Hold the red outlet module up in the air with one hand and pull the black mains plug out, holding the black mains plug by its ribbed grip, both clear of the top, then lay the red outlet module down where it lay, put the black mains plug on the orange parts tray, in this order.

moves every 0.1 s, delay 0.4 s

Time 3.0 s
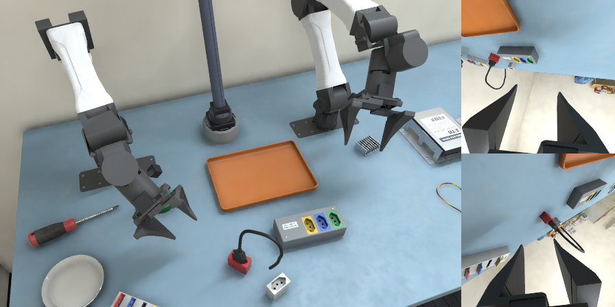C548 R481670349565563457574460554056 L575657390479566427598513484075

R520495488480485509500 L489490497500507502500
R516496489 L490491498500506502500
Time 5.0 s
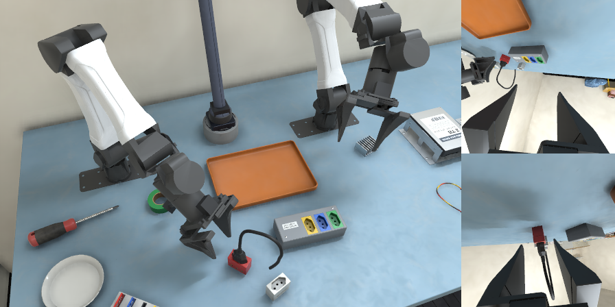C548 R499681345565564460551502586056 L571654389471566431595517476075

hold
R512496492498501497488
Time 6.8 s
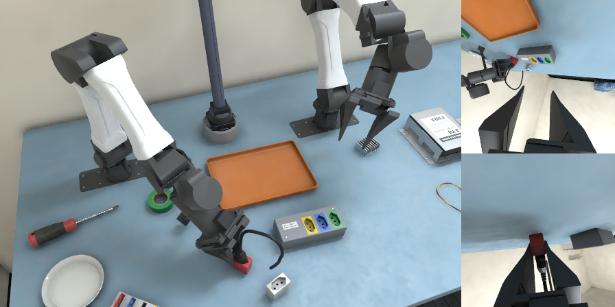C548 R507687341566564460551502586024 L566651388461566436592522466050

R506425549517484484500 L463477501504522510500
R507430554519482482500 L465478502504522510500
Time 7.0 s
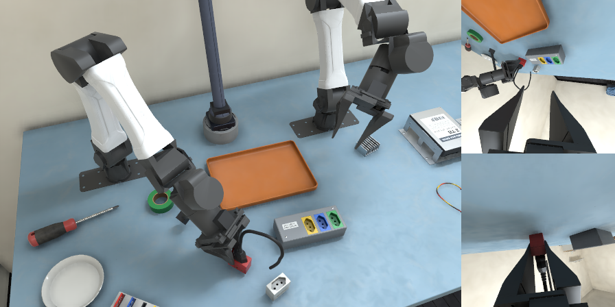C548 R506687342565566462551500586024 L562649387453566441587526459050

R506438558520481481500 L466478502504523510500
R505445560521480481500 L466477503504523510500
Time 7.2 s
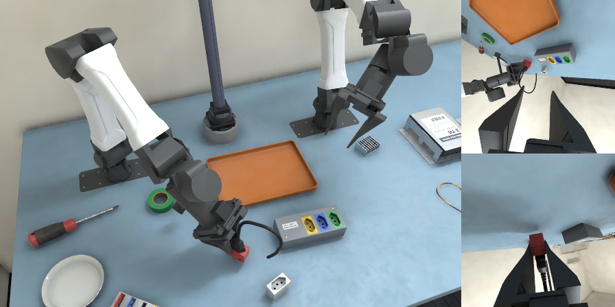C548 R505682344565568466549497587024 L558647387447565445583529453050

R504449561521479480500 L466476503504523511500
R504454562521478480500 L466476503504522511500
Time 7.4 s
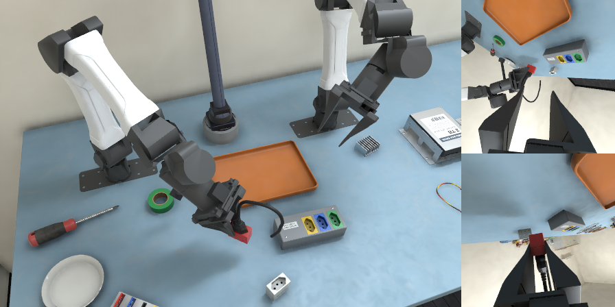C548 R506669350573563475541488590024 L553644386438563453576533445050

R504458563521478480500 L466477503503522512500
R504461562520478480500 L466478502503521512500
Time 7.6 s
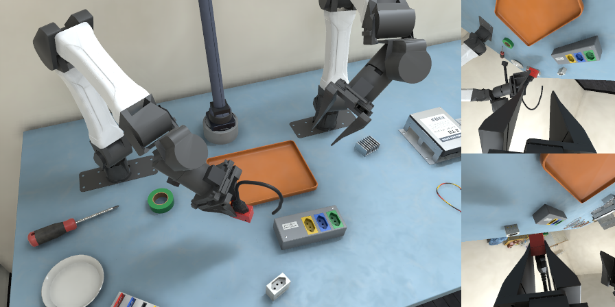C548 R507663356578560483535481592024 L550642386434562459571536440050

R502465561518478480500 L466479501502520512500
R501471555516480482500 L467482499501518511500
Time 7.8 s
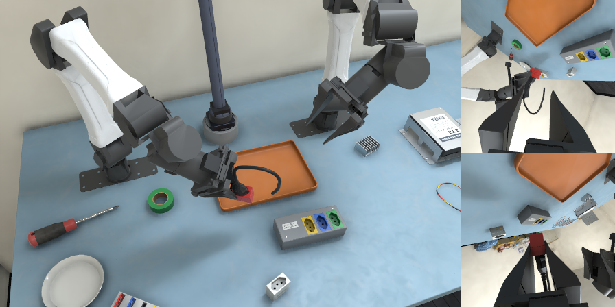C548 R507656365584553498523468592024 L545639385426560469562541433050

R501474548513482484500 L470485497500515509500
R501479536510486487500 L475488495499510508500
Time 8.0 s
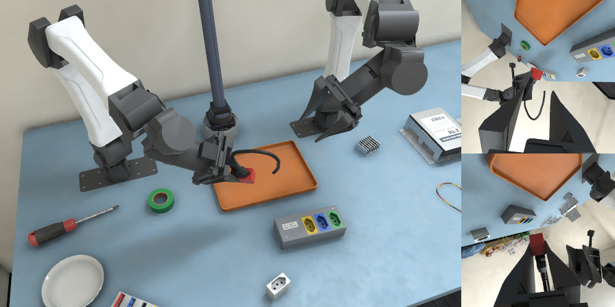C548 R508652370588548506514462591024 L542637384423558474556543429050

R500484527507490491500 L480491493
R499490518505493494500 L487494495
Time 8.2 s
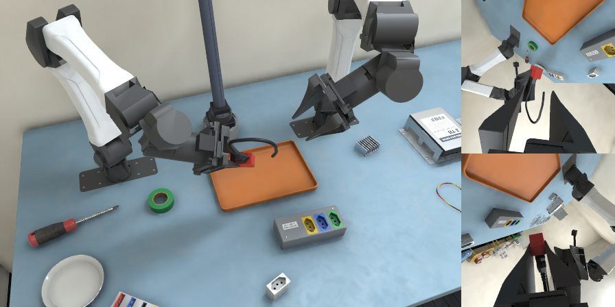C548 R508647379590538520501452588024 L536634384417554484545547424050

R499494513 L491496495
L493496495499501503500
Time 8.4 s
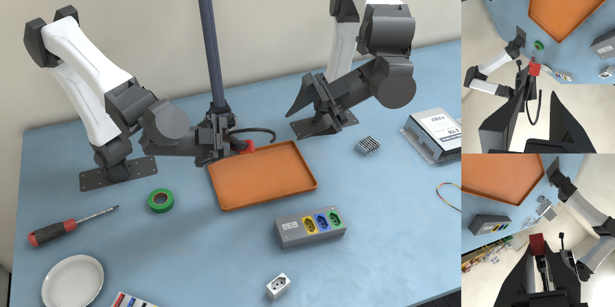C548 R508645385591531528492447585024 L532632383415551490539549422050

hold
L494497497
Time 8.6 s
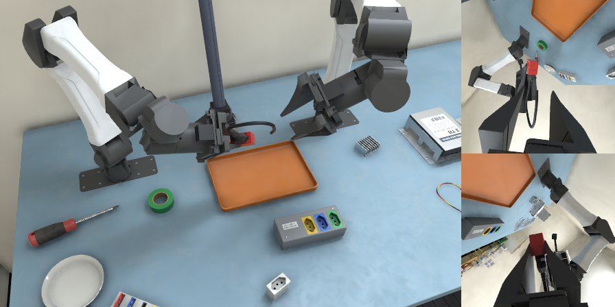C548 R508643388591527533487445582024 L530632383414550492536550421050

hold
L493498497500501503500
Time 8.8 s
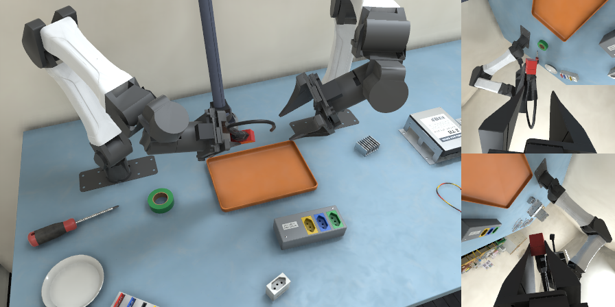C548 R508643389590526534486444582024 L530632383413549493535549420050

L486501498503503507500
L476506498506505511500
L465509497509508515500
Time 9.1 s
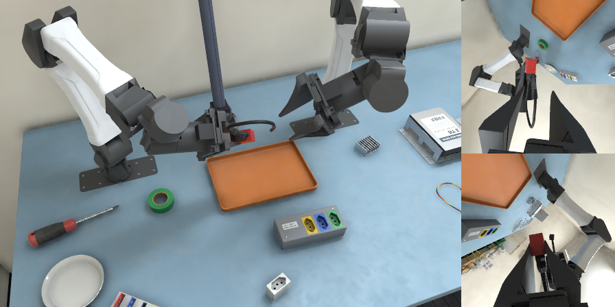C548 R508643389590526534486443581024 L530632383413549492535549420050

L456513496511510518500
L452513496511511518500
L452510496509511517500
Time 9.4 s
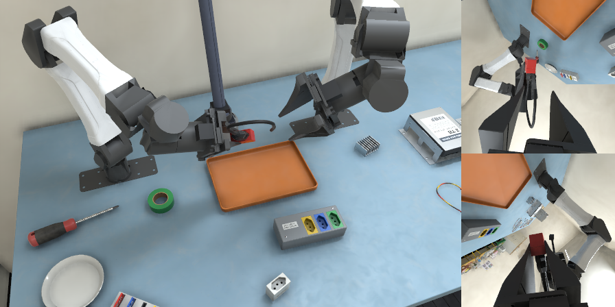C548 R508643389590526534485443581024 L529632382413549492535549420050

L460506499507509514500
L470503501506507510483
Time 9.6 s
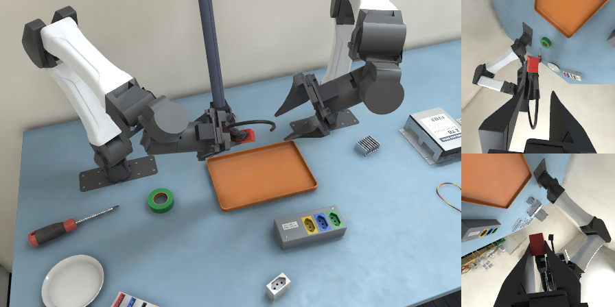C548 R508643389590526534485443581024 L527631382412546494532550420050

L481503502
L489503503505503504500
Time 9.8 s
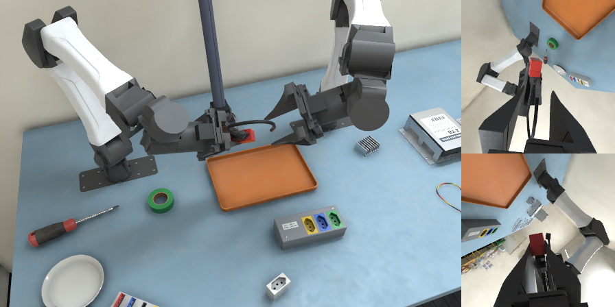C548 R508643389590526534485443581024 L520635382408539502523558422050

hold
hold
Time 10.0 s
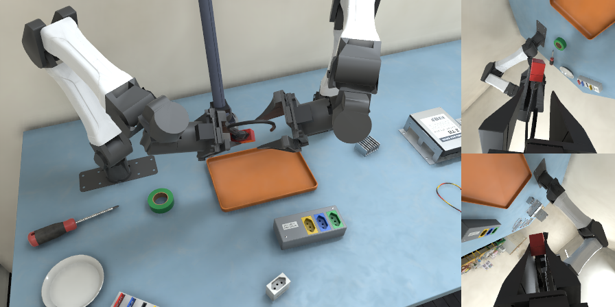C548 R508643389590526534485443581024 L514636382406534508515562423050

hold
hold
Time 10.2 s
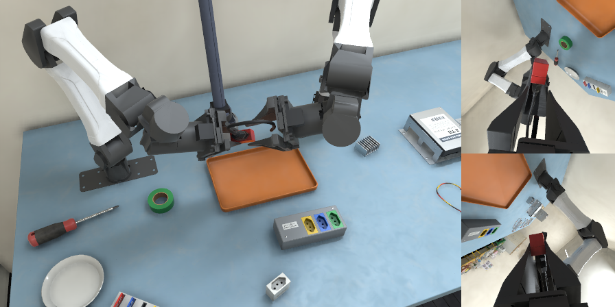C548 R508643389590526534485443581024 L511636382405530511511563423033

hold
L490506501502500500496
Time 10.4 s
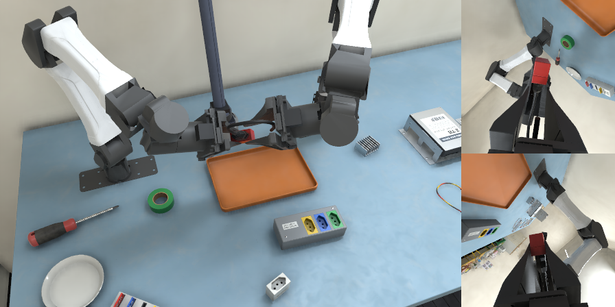C548 R508643389590526534485443581024 L510636382405530511511563423033

L485506500500498498500
L481508502
L482508503500499497500
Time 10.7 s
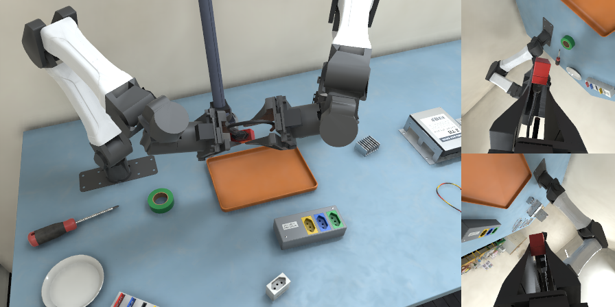C548 R508643389590526534485443581024 L510636382405529512510563423033

L488504504
L494501504499499498500
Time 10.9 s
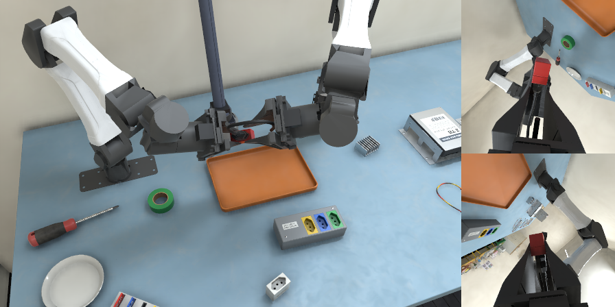C548 R508643389590526534485443581024 L510636382405529511510563423029

R499496506
hold
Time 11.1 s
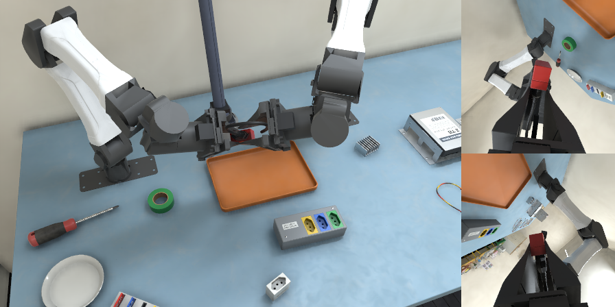C548 R508643389590526534485443581024 L507638383405530512510565425029

hold
L496499504497501500479
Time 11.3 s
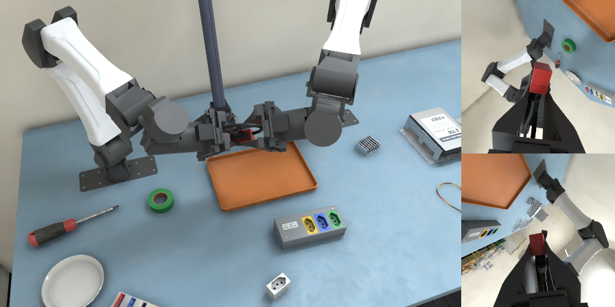C548 R508643389590526534486443581024 L506639383406531512512566426029

hold
hold
hold
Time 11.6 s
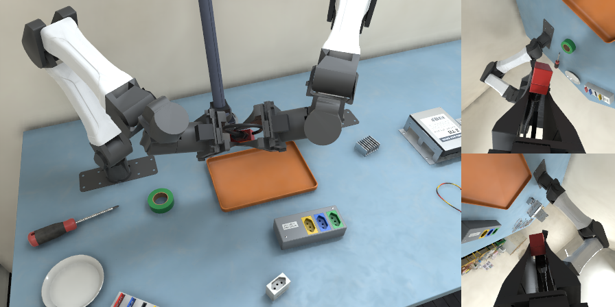C548 R508643389590526534486443581024 L506639383406531512513566426029

L497499502497500500492
hold
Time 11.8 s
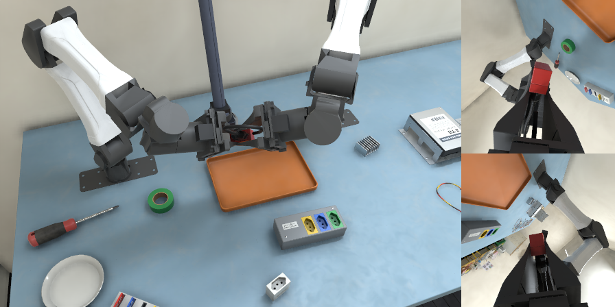C548 R508643389590526534486443581024 L506639383406531512513566426016

R498501509502496500500 L497492498494501502500
R496512514506495505500 L496479491488501505500
R491524523511494511500 L496464485481502509500
R485536534517491517500 L496449480474502513500
R477548544522489522500 L496434476466503517500
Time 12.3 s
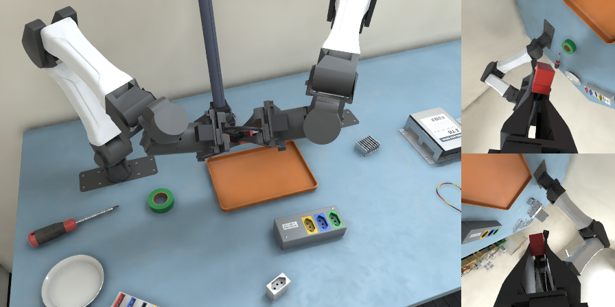C548 R508644389590526534486443581024 L506638383406531512513566426015

R469559554528487528500 L494419473459504520500
R460568564533485534500 L494406471453505523500
R451576573538484540500 L493397469448505525500
R444580579542482544500 L493391468446506526500
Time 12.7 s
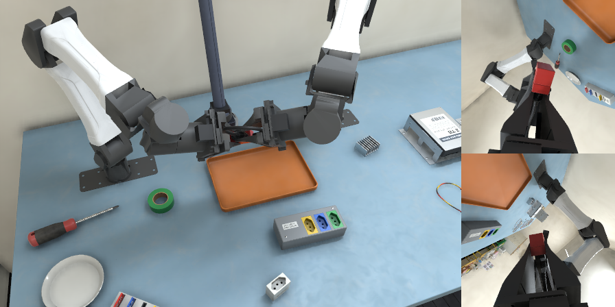C548 R508644390590526535486443581024 L506638383406531511513566426015

R440579581543482546500 L494392470446506526500
R446557562535488538500 L500414484458505520500
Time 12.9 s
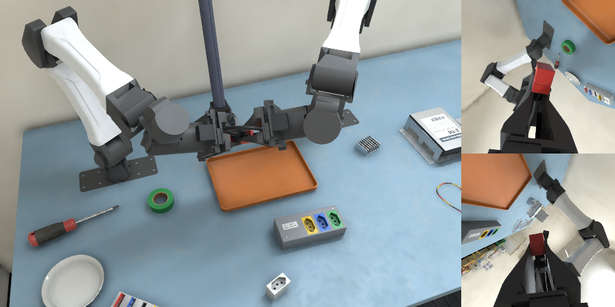C548 R508644390590526536485442580024 L506638383406531511513565426015

R467525534521494523500 L498442502473507514500
L500469505485505508500
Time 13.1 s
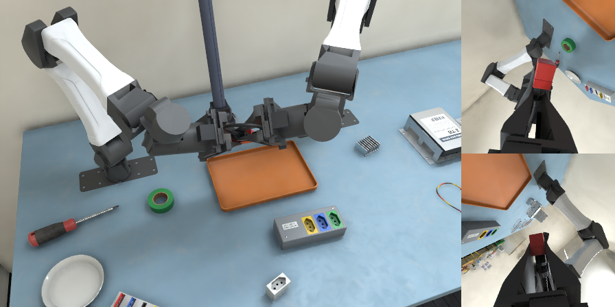C548 R508647393588528538485440578024 L506635381405529510511562422015

R492499511 L501481501490503505500
L502483501492503504500
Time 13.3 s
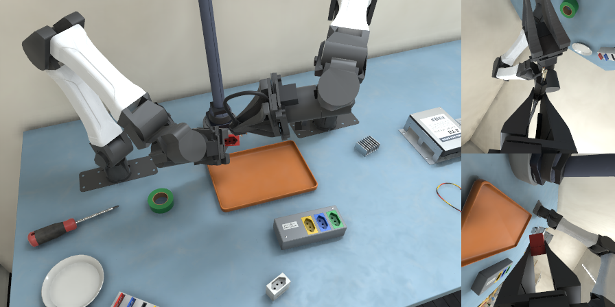C548 R498663406573539555498420560024 L505619374402520502505538408015

R495500508 L503483501492502504500
hold
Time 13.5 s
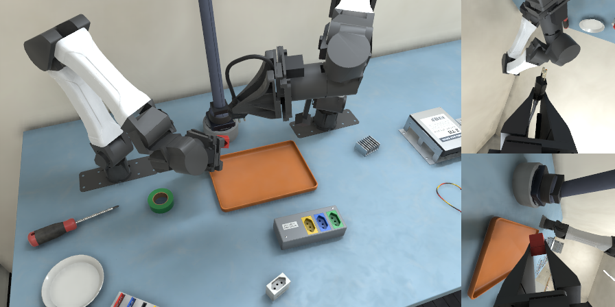C548 R494666409569542559505416554024 L505612374401515503501527404015

hold
hold
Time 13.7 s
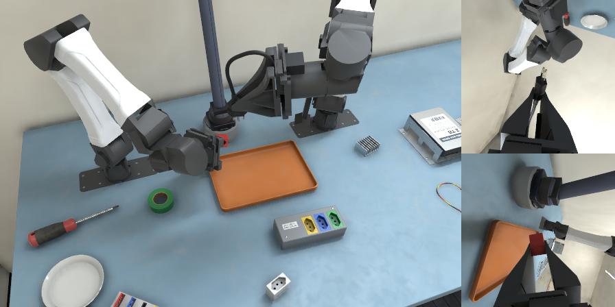C548 R493666410568542560507415552024 L505611374401513504500525403015

hold
hold
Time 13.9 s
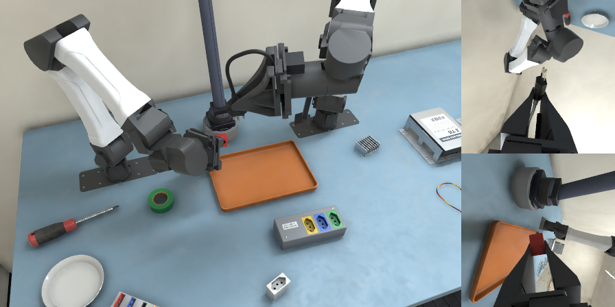C548 R493666411568542561507415552024 L505610375401513504499524403015

R498501491496501503500 L503502506506497498500
R501502475488504505500 L504518511517491493500
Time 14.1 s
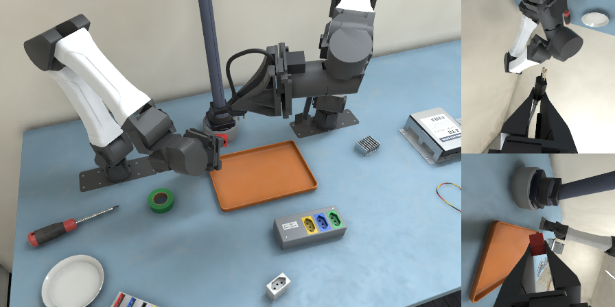C548 R493666411568542561507415552024 L505610374401513504499523403015

R505500458481507506500 L506528516526486490500
R510497443474510506500 L507537521533482488500
R512497435470511505500 L508538522535479488500
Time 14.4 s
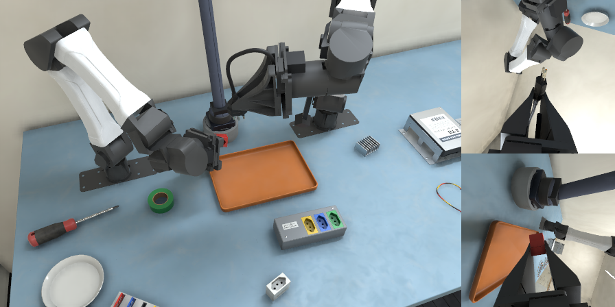C548 R493666411568542561507415552024 L505610374401512504499523403015

R510499433469512505500 L507535522533477489500
R510500433469512505500 L506534521532476489500
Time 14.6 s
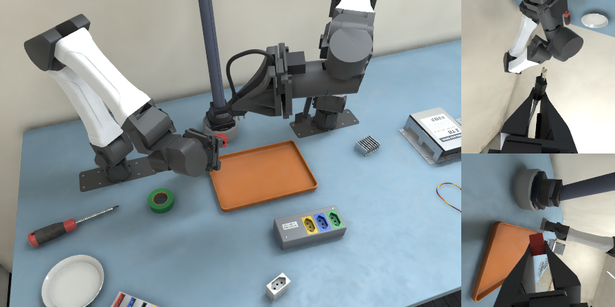C548 R493667409567545559509416553024 L505611375401514503501527404015

R512499431469513503500 L506532519531474490500
R514497428468513502500 L505532516530473491500
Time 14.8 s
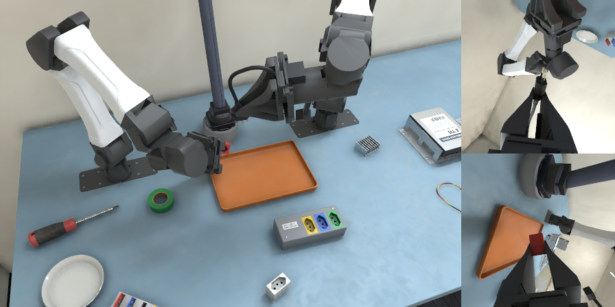C548 R495665401570551550512422562024 L506617377402519498510541409015

R515496426467514502500 L506534514529471492500
R517494422466514501500 L506535512529470493500
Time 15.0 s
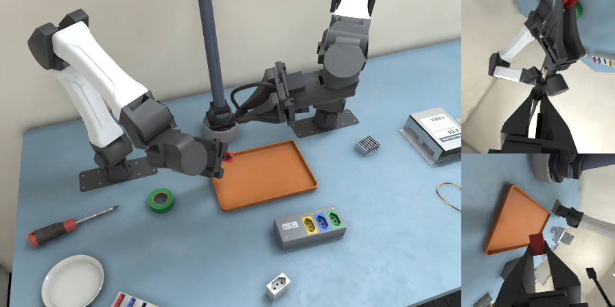C548 R497664393572558539517431571024 L507623381403525493520554418015

R519493421465515500500 L507535510528469494500
R519494419465515500500 L507535507527468495500
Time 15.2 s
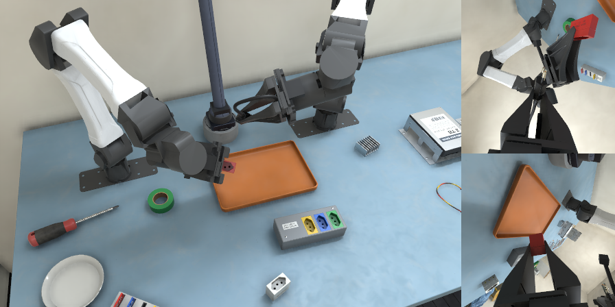C548 R498664385572563528522441577024 L508628384406531487530563429015

R518496419465515500500 L507535506526466496500
R518504419465515500500 L507535504525465497500
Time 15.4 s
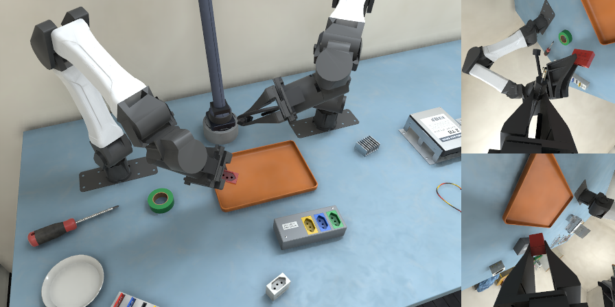C548 R499664379573566519525448582024 L509632386408536483538569439015

R518514421464515500500 L506534504524464497500
R516527427466514500500 L506534501523462499500
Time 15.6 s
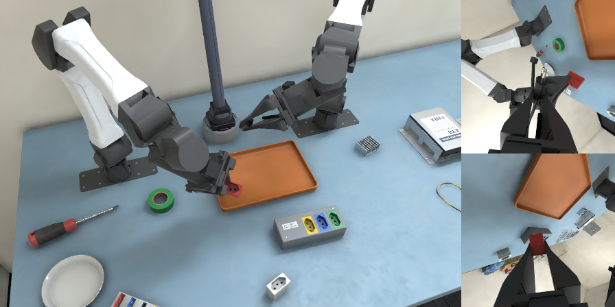C548 R502664369573568503532462587024 L510639389413543476549576458015

R513542438470512500500 L506534499521461499500
R505554459480509502500 L507536497519459501500
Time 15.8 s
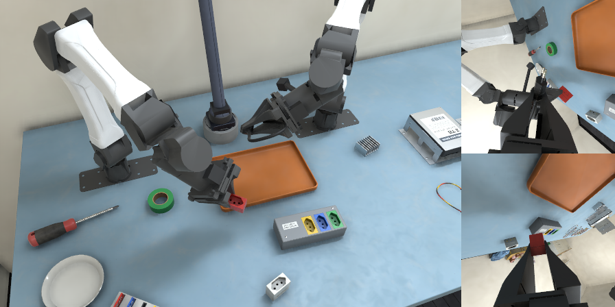C548 R503665362572569493536471589024 L511643391416547472554578470015

R500554476489505503500 L507537495517458502500
R499541488494502503500 L507536493515457503500
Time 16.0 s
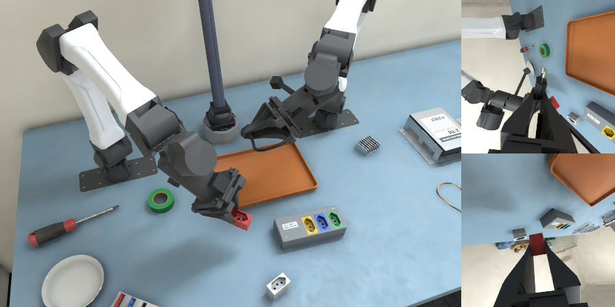C548 R507667351571566476543486589024 L512650393423554466560580492015

R499526494496501501500 L507536492513457504500
R500516496497500501500 L506536491510460505500
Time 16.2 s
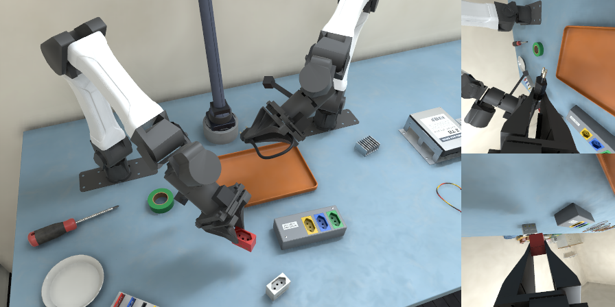C548 R508673343569564465548497588024 L513655394430559461561579510015

R498512498498500501500 L505537491508464504500
R498511500 L504535493506471504500
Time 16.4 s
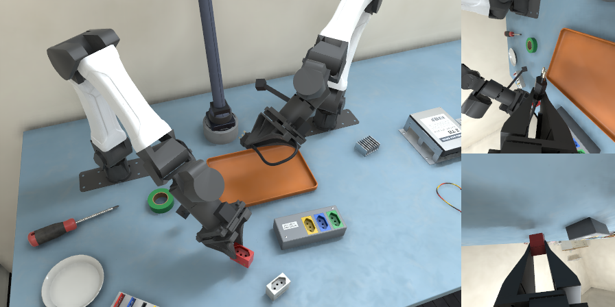C548 R507683341565565462550501587024 L514661396437564456559576526015

L502530495504478503500
R497509501 L501523497502486502500
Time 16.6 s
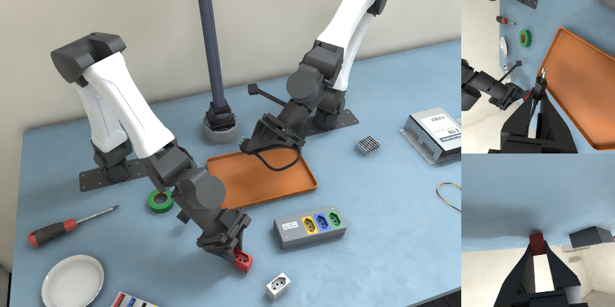C548 R507686341565566461550502586024 L514667397445568451554573541015

L501517499502492500500
L501509499
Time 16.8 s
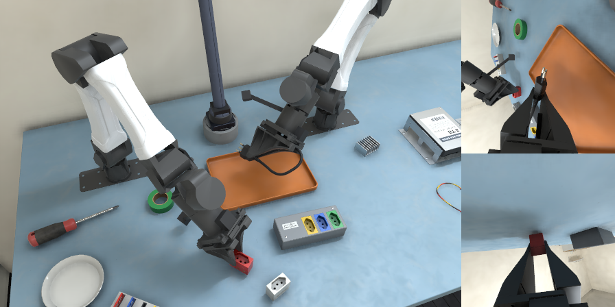C548 R507687340565565460550502586024 L515672397451570448549572550015

hold
L499503499
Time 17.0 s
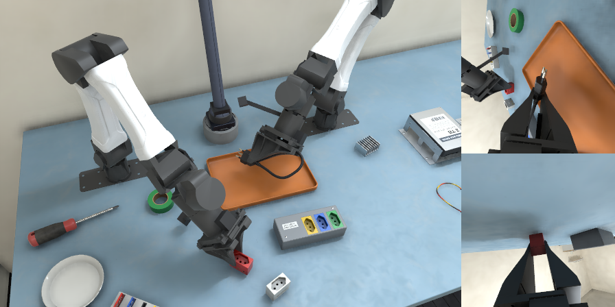C548 R507687340565565460550502586024 L515679398457572446542569559015

hold
R497507500500500502528 L499504499499499501500
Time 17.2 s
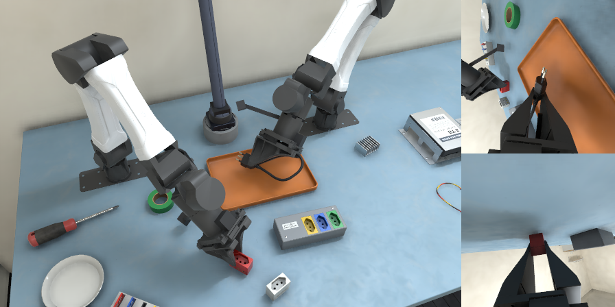C548 R507687340565565460550502586024 L516681398459573445540568561015

L496505496497500503500
L494508493496501505500
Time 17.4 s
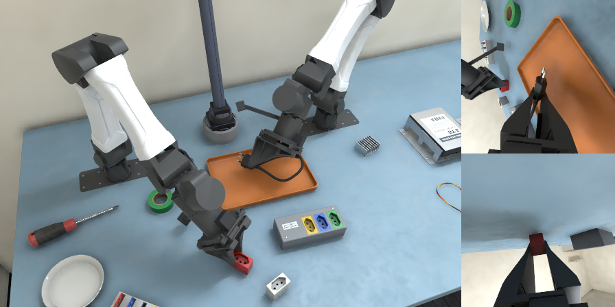C548 R507687340565565460550502586024 L516681397460573445540568561015

L494514492495502505500
L494519493
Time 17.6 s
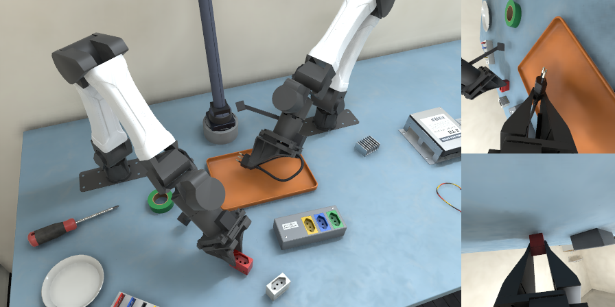C548 R507687340565565460550502586024 L516681397460573445540568561015

L496521496497503503500
L498520499498502501500
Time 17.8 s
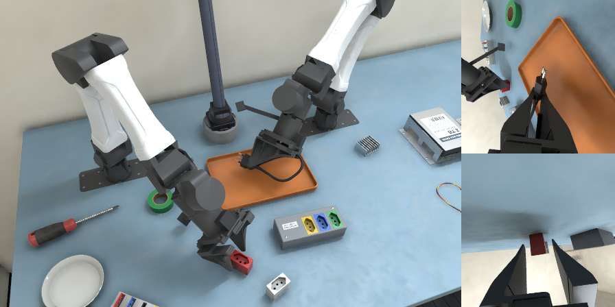C548 R507687340565565460551502586052 L515681397459572444539569561015

L500515501499502501500
L501511503500502500500
